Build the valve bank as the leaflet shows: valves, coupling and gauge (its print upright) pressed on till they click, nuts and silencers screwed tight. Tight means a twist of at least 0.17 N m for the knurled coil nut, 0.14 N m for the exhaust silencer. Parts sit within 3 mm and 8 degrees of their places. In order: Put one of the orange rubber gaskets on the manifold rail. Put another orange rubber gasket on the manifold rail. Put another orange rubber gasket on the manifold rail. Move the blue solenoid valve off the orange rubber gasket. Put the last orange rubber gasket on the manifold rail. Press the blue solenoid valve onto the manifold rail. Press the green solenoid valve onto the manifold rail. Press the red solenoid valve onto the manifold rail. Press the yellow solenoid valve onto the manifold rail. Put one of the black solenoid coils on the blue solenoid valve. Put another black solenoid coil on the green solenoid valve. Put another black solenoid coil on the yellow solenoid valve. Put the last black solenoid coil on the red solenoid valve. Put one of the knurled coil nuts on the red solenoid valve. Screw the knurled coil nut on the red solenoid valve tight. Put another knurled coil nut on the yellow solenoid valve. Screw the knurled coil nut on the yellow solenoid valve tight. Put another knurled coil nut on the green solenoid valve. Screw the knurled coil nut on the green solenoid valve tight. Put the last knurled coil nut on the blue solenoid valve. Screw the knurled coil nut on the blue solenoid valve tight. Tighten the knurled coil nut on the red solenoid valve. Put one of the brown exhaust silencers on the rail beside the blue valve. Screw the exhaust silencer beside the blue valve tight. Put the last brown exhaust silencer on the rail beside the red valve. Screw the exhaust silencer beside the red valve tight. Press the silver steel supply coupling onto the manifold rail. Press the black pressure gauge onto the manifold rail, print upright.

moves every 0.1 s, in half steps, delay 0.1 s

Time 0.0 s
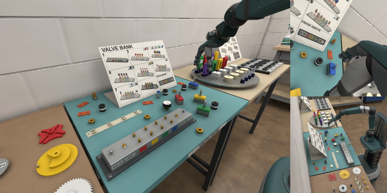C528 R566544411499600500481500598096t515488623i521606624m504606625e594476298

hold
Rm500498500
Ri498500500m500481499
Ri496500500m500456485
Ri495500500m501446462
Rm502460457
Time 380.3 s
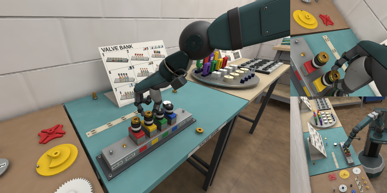C528 R497557336500600500414500550006t504531623i522559625m507545569e598484281

Ri501506501
Rt505496501i498505501
Rt506497500i495503500
Rt507498500i494502500
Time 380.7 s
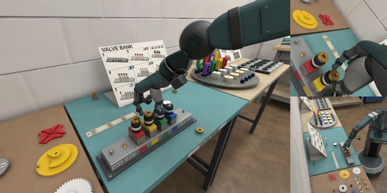C528 R497557336500600500414500551014t508526624i522565626m507545569e598484281

Rt499500500i501500500
Rt500501500i499501500m500499502
Rt502501500i497502500m499499504
Rm499499504
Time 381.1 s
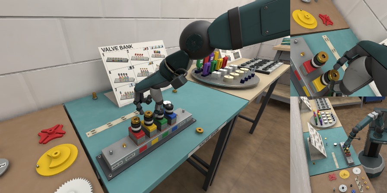C528 R497557336500600500414500551016t512525624i519567626m507545570e598484281

Rt503497500i498504500
Rt501497500m500500502
Rm500500501
hold
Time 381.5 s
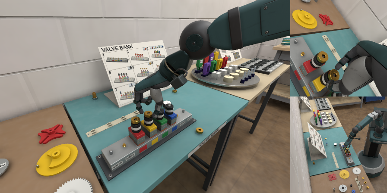C528 R497557336500600500414500551020t515522624i516571626m506544574e598484281

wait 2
R504494497
R513478493
R529470484
R553474471
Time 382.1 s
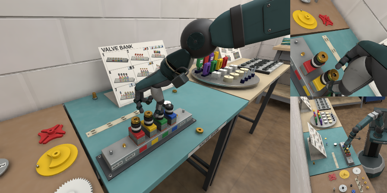C528 R499554335500600500414500551020t515522624i515571626m506544574e601482279

R564484464
R561492467
R542498477
R520500490
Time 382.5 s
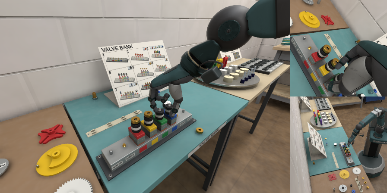C528 R511552328500600500414500551020t515522624i515571626m506544574e612478273

R505500497
hold
hold
B496500499
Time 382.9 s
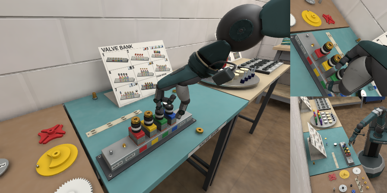C528 R512552328500600500414500551020t515522624i515571626m506544574e613478272

B485500499
B470500500
B462500500
B466500500
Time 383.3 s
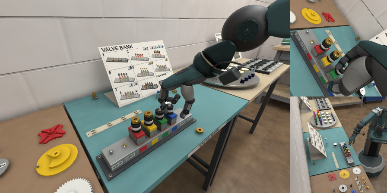C528 R520552329501600500414501551020t515522624i515571626m506544574e623478274

B481500500
hold
hold
hold
